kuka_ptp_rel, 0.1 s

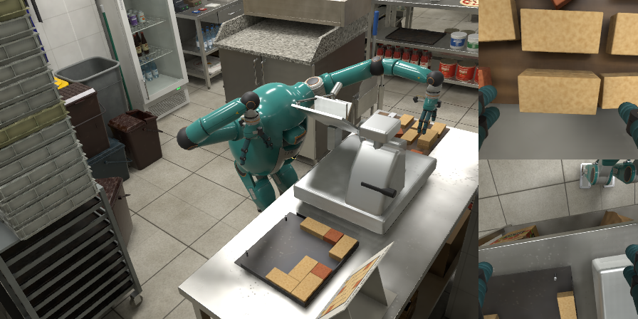R joints 134 118 -66 128 131 -115 -40, 271 -359 262, 0 0 -100, 0 100 0, 126, tips 0 -75 146, 12 74 147, -12 74 147. L joints 116 84 -90 66 -74 90 103, 568 474 113, 0 -1 -100, -11 99 -1, 120, tips 0 69 146, 12 -68 147, -12 -67 147. Torso joints 404. Base. Camera 1351 -1267 1190, -66 50 -56, 66 74 -12

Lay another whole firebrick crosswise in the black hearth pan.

L: PTP_REL {A1 -1.45, A2 -0.71, A3 -0.10, A4 -0.75, A5 0.06, A6 -1.51, A7 0.05}
L: GRIP(119.4)
